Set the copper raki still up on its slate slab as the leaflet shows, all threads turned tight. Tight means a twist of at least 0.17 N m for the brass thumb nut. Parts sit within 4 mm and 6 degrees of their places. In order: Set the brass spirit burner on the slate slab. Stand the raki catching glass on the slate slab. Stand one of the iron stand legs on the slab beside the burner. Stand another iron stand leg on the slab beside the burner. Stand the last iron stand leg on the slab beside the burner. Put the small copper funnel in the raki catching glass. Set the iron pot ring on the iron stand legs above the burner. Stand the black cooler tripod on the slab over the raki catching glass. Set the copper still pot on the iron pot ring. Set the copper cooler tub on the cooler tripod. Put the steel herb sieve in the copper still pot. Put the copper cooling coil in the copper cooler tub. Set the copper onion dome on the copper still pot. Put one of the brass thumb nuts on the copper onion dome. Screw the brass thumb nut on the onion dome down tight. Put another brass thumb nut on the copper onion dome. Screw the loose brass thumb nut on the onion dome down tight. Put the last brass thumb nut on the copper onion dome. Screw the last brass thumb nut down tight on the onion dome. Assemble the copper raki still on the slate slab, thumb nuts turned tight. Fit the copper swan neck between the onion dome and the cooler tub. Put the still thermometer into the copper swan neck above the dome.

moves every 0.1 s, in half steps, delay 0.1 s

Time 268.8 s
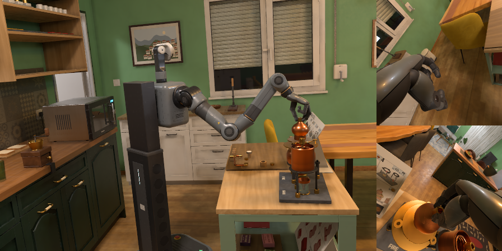C510 R629582675498600500597501475013t517530623i525559625m506560624r487542557e544595695 L490595906500600499418499442017t517477608i526431609m506456575r487460567e411603856

hold
hold
R496492501
hold
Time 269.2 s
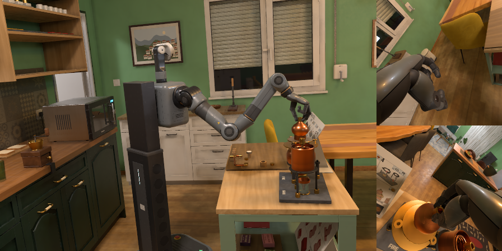C510 R629581675498600500597501475013t517530623i525559625m506560624r487542557e544595695 L489595906500600499418499442017t517477608i526431609m506456575r487460567e411603856

hold
hold
R499494503501502497500
R499494503502506495500
